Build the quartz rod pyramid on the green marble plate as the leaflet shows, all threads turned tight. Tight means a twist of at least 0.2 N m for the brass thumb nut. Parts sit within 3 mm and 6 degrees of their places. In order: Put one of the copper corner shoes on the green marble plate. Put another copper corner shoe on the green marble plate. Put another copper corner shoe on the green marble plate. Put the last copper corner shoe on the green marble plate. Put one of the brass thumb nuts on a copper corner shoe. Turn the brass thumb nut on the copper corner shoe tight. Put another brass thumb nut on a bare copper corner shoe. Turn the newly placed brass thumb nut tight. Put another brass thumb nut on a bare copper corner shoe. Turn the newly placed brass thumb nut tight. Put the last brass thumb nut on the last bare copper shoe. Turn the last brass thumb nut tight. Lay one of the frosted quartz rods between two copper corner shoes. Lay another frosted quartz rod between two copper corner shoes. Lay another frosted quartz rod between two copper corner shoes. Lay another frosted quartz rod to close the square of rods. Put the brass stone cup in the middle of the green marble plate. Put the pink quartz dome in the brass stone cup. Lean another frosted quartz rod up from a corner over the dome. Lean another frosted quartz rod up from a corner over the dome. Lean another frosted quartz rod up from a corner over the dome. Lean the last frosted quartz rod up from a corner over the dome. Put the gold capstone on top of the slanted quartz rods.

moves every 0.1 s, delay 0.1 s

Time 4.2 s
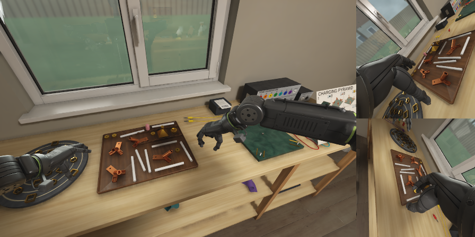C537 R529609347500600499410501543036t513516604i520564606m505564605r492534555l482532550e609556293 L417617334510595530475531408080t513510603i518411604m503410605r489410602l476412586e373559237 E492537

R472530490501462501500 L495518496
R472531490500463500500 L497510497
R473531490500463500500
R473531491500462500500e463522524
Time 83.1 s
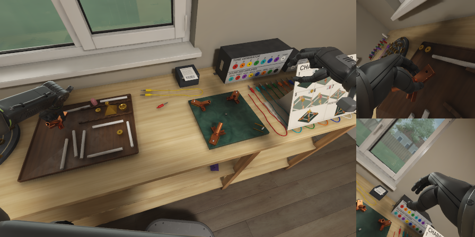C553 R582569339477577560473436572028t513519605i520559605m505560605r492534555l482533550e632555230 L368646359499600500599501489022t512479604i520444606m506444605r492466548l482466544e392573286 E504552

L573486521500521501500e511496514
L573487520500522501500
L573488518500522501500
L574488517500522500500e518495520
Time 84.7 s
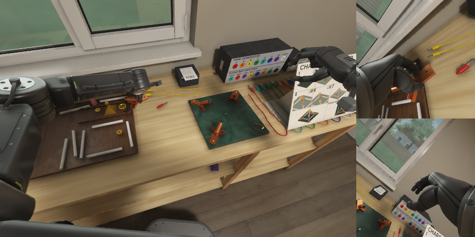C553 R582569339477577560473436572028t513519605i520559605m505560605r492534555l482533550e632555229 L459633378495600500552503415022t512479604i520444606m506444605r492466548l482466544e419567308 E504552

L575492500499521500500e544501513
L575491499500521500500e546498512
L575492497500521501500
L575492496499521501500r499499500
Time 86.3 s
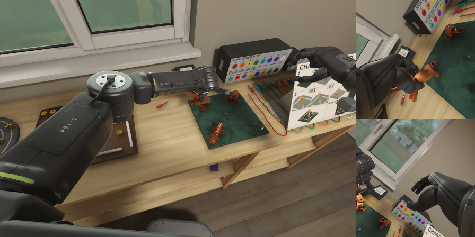C553 R582569339477577560473436572028t513519605i520559605m505560605r492534555l482533550e631555229 L528629375492600501489500401022t514479604i520444606m505444605r491464547l482465543e464568313 E504552

hold
hold
hold
hold
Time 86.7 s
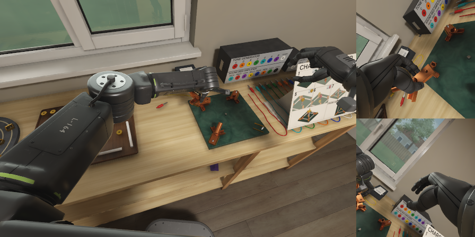C553 R582569339477577560473436572028t513519605i520559605m505560605r492534555l482533550e631555229 L528629375492600501489500401022t513479604i520444606m505444605r491464547l482465543e464568313 E504552

L498498498
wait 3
E502500
E518500
E548500
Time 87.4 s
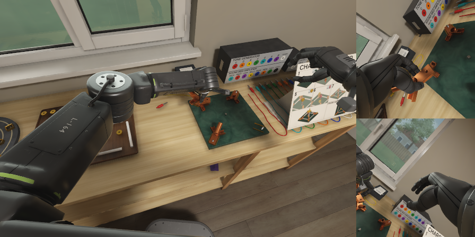C553 R582569339477577560473436572028t513519605i520559605m505560605r492534555l482533550e631555229 L528629374492600501489500401022t513479604i520444606m505444605r491464547l482465543e464568313 E504552

E581500
E606500
L498498499 E613500
E599500
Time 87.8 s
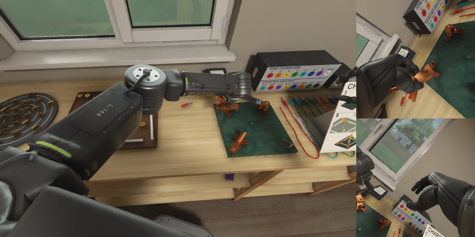C553 R608569314493577564493436576028t513519605i520559605m505560605r492534555l482533550e626555195 L565629363493600503463500407022t513479604i520444606m505444605r491464547l482465543e487568320 E519552

E567500
hold
hold
hold
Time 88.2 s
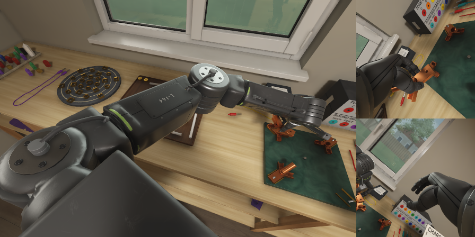C553 R630569274515577563519436574028t513519605i520559605m505560605r492534555l482533550e607555156 L606629334494600505434500425022t513479604i520444606m505444605r491464547l482465543e518568320 E539552

hold
hold
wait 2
B500497491
B499492475
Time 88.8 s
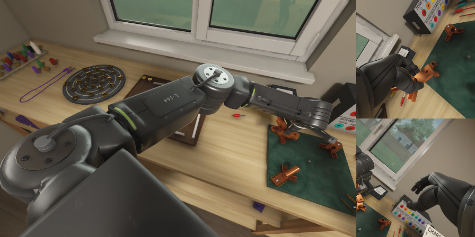C553 R630569272516577562520436574028t513519605i520559605m505560605r492534555l482533550e606555154 L607629332495600505433500426022t513479604i520444606m505444605r491464547l482465543e519568320 E540552

B499487457
B499485448
B499485449
B499488462
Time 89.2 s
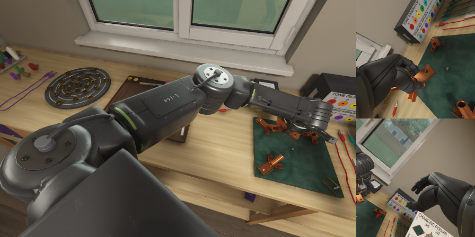C553 R630569272516577562520436574028t513519605i520559605m505560605r492534555l482533550e606555153 L607629332495600505433500426022t513479604i520444606m505444605r491464547l482465543e520568319 E540552

B499494480
B501497486
B503494474
B504489457
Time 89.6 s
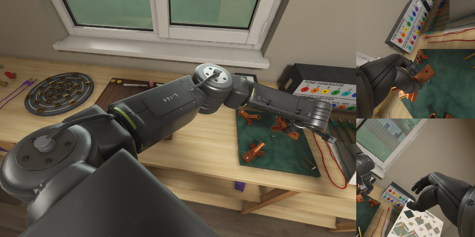C553 R630569272516576562520436574028t513519605i520559605m505560605r492534555l482533550e606556155 L607629333494600505433500426022t513479604i520444606m505444605r491464547l482465543e519568321 E540552

B504486448
B504487450
B504490463
B502495482
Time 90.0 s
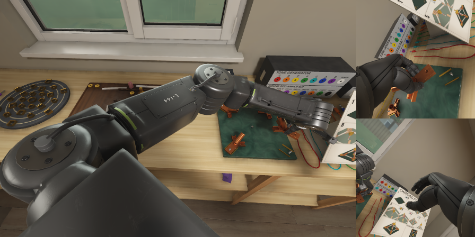C553 R630569272516576562520436574028t513519605i520559605m505560605r492534555l482533550e605555154 L607630332494600505433500426022t513479604i520444606m505444605r491464547l482465543e518568320 E540552

hold
hold
hold
hold
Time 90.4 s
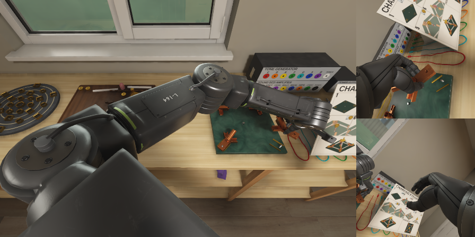C553 R630568272517577562520436574028t513519605i520559605m505560605r492534555l482533550e607555154 L607629332495600505433500426022t513479604i520444606m505444605r491464547l482465543e519568320 E540552

hold
hold
hold
hold
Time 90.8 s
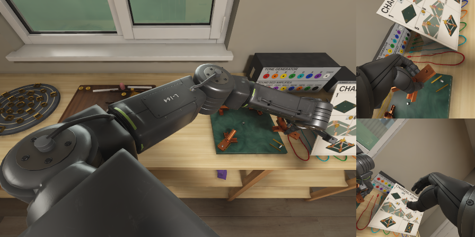C553 R630569272516576562520436574028t513519605i520559605m505560605r492534555l482533550e606555154 L607630332494600505433500426022t513479604i520444606m505444605r491464547l482465543e519568320 E540552

L498505500
L498513499e500518495
L497527499e500531491
L496538500e499536488
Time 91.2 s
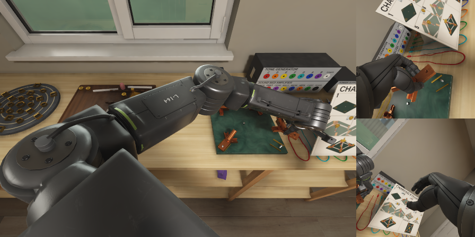C553 R630569272516577562520436574028t513519605i520559605m505560605r492534555l482533550e606555154 L607631332495600505433500426022t513479604i520444606m505444605r491464547l482465543e519570319 E540552

R498499500 L495541501e499535486
L496537500e500530485
L496527499
L497518499
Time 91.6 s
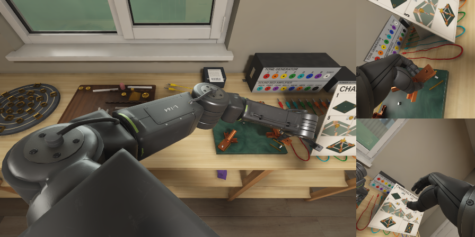C553 R630569272516577562520436574028t513519605i520559605m505560605r492534555l482533550e606555154 L607643332494600505433500426022t513479604i520444606m505444605r491464547l482465543e519580316 E540552

hold
L498503500
L498500500
hold
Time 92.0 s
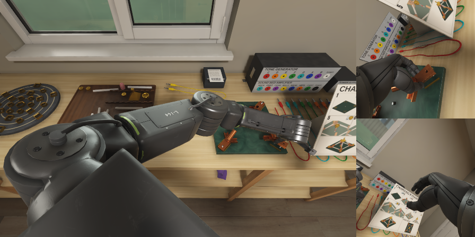C553 R630569272516577562520436574028t513519605i520559605m505560605r492534555l482533550e606555154 L606648332494600505433500426022t513479604i520444606m505444605r491464547l482465543e519584314 E540552

hold
hold
L499498500500502499500
L499498500500503499500
L499499500500503499500
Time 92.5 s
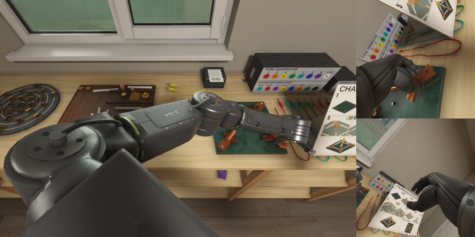C553 R630569272516577562520436574028t513519605i520559605m505560605r492534555l482533550e606555154 L606648333495600505432501427022t513479604i520444606m505444605r491464547l482465543e518584314 E540552

L499501500
L498504500
L498506500
L498508499
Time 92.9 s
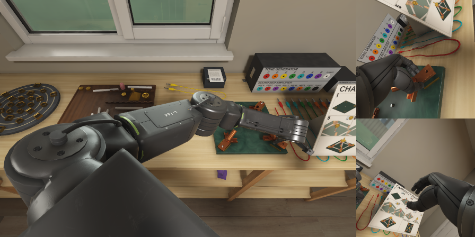C553 R630569272516577562520436574028t513519605i520559605m505560605r492534555l482533550e606555154 L606649333496600505431501428022t513479604i520444606m505444605r491464547l482465543e518584314 E540552

L499509499
L499507499
hold
L498500500
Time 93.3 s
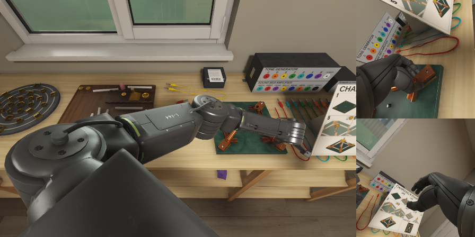C553 R630569272516577562520436574028t513519605i520559605m505560605r492534555l482533550e606555154 L607652332496600505431501428022t513479604i520444606m505444605r491464547l482465543e519586313 E540552

hold
hold
L498500500t502485496i499508498m499507497
Lt501500500i500501500m500501500
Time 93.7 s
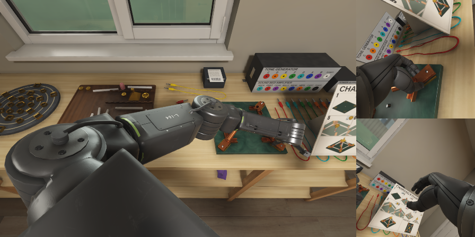C553 R630569272516577562520436574028t513519605i520559605m505560605r492534555l482533550e606555154 L607652333496600505431501428022t513479604i520444606m505444605r491464547l482465543e519586313 E540552

L498497500t500501500i500499500m500499500
L496494501t500501500i500498500m500498500
L492491505501501501500t500501500i500497500m500497500
L487491509502501503500t500502500i500495500m500496500r500501501l500501501
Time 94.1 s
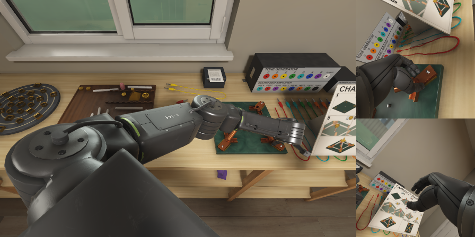C553 R630569272516576562520436574028t513519605i520559605m505560605r492534555l482533550e606556154 L606652333496600505431501428025t513481604i520443606m505442605r491464547l482465543e519586313 E540552

L484492512503502504500i500497500m500498500r500501504
L483494513504501505500r500501503l501502504
L486497510t500499500r500501506l500501503
Lt500499500l501501505
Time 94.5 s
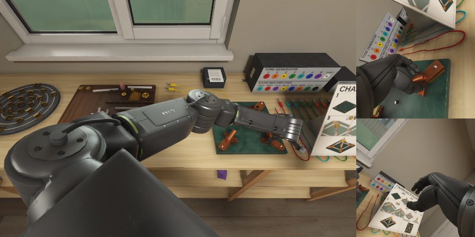C553 R630569272516577562520436574028t513519605i520559605m505560605r492534555l482533550e606555154 L602650336492599509430500429030t513482604i520439606m505440605r491465550l482466545e516585317 E540552

Li500501499
Lt500497500i500505499m500503500r500500502l501501503
Lt500492500i500510500m500508500
Lt500494500i500505500m500505500l500500501
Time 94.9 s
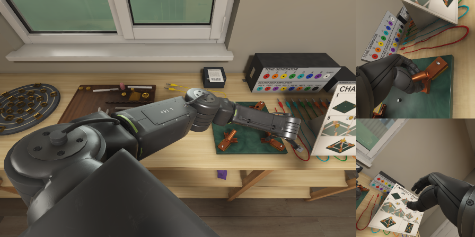C553 R631569272516577562520436574028t513519605i520559605m505560605r492534555l482533550e606556154 L601650338490599510430500429026t513480604i520442605m505441605r491466555l482467549e515585318 E540552

Lt500494499m500503499
Lt500492497i499503498m500503498r500500498l500500498
Lt501490497i499504498m500503498l501500498
Li499506499m500504499r500500497
Ll501499498
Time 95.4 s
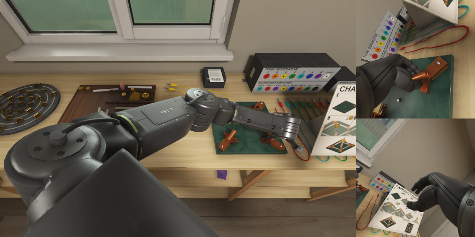C553 R630569272516577562520436574028t513519605i520559605m505560605r492534555l482533550e606555154 L601650338490599510430500429014t513473603i520445605m505447604r491466554l482467548e515585318 E540552

Li499506498r500500498
Lt501492498i499507498m500504499r500500498l500500498
L499499499500501500500t501491498r500500498l500500498
L500499500500503500500r500500498
L501498500500506500500r500500498l500500498
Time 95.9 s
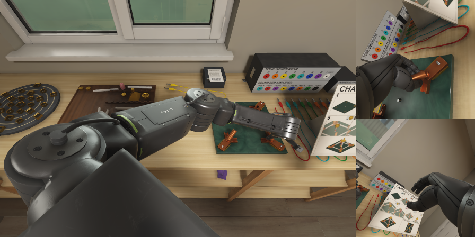C553 R630569272516577562520436574028t513519605i520559605m505560605r492534555l482533550e606555154 L601650338490599510429500429013t513473604i520446605m505449604r491466551l482467546e515585318 E540552

L501498500500507500500
L501499500500507499500
L501499500t501490497r500499498l500499499
Lt501492498i500505499m500502499r500499499
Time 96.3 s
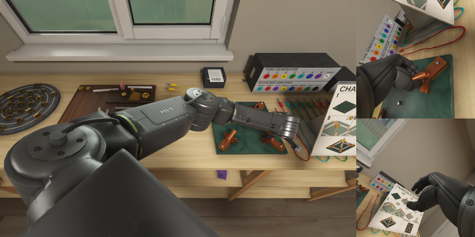C553 R631569272516577562520436574028t513519605i520559605m505560605r492534555l482533550e606555154 L601650338491599510425500434013t513473604i520447605m505449604r492466549l482467544e514585319 E540552

L500498500500501500500t500497499i500501500m500501500r500499500l501500500
Lt500500499i500499500m500499500r500501501l500501501
Lt500501500i500498500m500498500
Lt500501500i500497500m500497500
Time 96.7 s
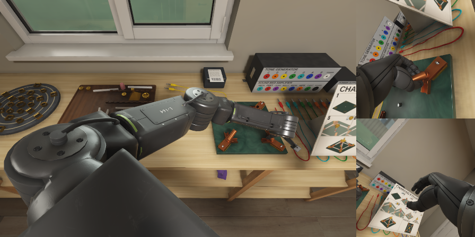C553 R631569272516577562520436574028t513519605i520559605m505560605r492534555l482533550e606556154 L602650338491599511424500435016t513476604i520446605m505449604r492466549l482467544e514585319 E540552

Lt500501500i500497500m500497500
Lt500504500i500495500m500494500r500500501
Lt501504500i500497500m500495501r500500503l501501502
Lm500496501l501500504
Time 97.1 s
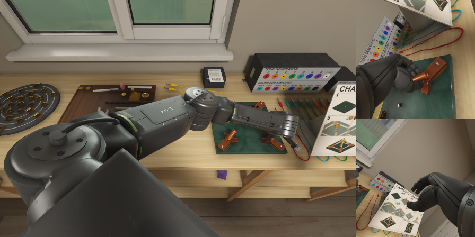C553 R631569272516577562520436574028t513519605i520559605m505560605r492534555l482533550e606555154 L602650338491599511424500435021t512478604i520443605m505445604r492467549l482467544e514585319 E540552

Lt500502500m500498501
Lr500500502l500500502
Lm500499500l500500502
Lr500500502
hold
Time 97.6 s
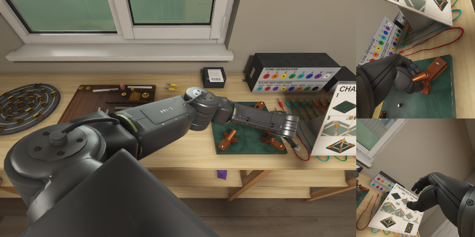C553 R630569272516577562520436574028t513519605i520559605m505560605r492534555l482533550e606555154 L602650338491599511424500435027t513481604i520441605m505441605r492467553l482467549e514585319 E540552

L499499499r500500502l500500501
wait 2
Lr500499501
L498498500
L499492500
L499484499
L498471499e498484510
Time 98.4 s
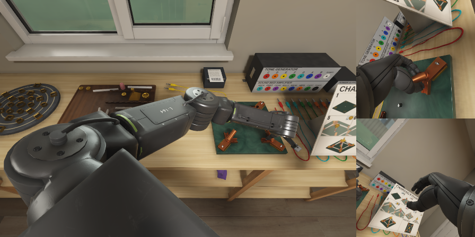C553 R631569272516577562520436574028t513519605i520559605m505560605r492534555l482533550e606556154 L602649338491599511424500435028t513481604i520441605m505441605r492466556l482467550e514584319 E540552

L494461500500499500500t500501500i500498500m500498500
L477459507500496499500
L458464516500491498500
L441473523500488498500t500501500
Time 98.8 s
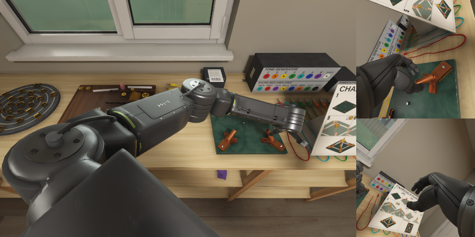C553 R630569272516576562520436574028t513519605i520559605m505560605r492534555l482533550e606556154 L600639338491599511424501434029t513482604i520440605m506439605r492466556l482467550e512579324 E540552

L432480527500485498500e444491536
L429486528500484498500e442486533
L428490529500484498500e443475530
L427493529500484498500e443470526
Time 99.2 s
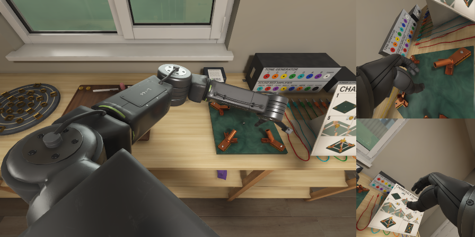C553 R631569272516576562520436574028t513519605i520559605m505560605r492534555l482533550e606555154 L582632345493599510434503425031t512482604i520439605m506439605r492466556l482467550e495576335 E540552

L426495529499483498500e445469521
L425497529499483498500e442475516
L425498529499483498500e442485510
L426499530499483499500e440491506
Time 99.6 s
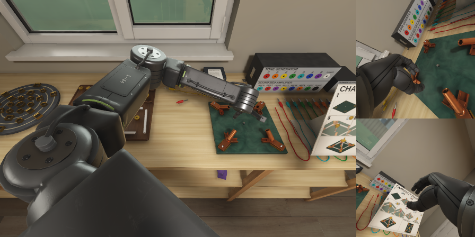C553 R631569272516576562520436574028t513519605i520559605m505560605r492534555l482533550e606555154 L561630354494599509448505415031t512482604i520439605m506439605r492466556l482467550e478567343 E540552

L426500530499483499500e441493502
L426501530499483499500
L427501529499484498500
L427501529499484498500
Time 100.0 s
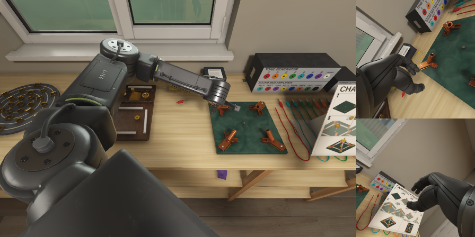C553 R631569272516577562520436574028t513519605i520559605m505560605r492534555l482533550e607555154 L538630364495600507464505407031t512482604i520439605m506439605r492466556l482467550e459564344 E540552

L427502528500484498500
L427502529500483499500e447496485
L428502529500483499500e453494484
L428503529499483499500e455493482
